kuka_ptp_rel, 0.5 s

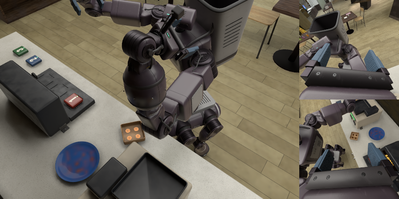R joints 98 53 -21 95 -54 90 -20, 551 -89 1401, -16 80 -57, 98 20 1, 94. L joints 89 48 15 96 12 106 -36, 362 349 1477, -94 -25 -25, -11 89 -45, 94. Torso joints 186. Camera 699 842 1879, -27 -59 -76, -91 41 1

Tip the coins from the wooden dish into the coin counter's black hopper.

R: PTP_REL {A1 -0.05, A2 0.03, A3 0.03, A4 -0.02, A5 0.02, A6 0.02, A7 -0.04}
L: PTP_REL {A1 -3.57, A2 9.96, A3 -8.62, A4 1.06, A5 -15.06, A6 -0.01, A7 9.47}
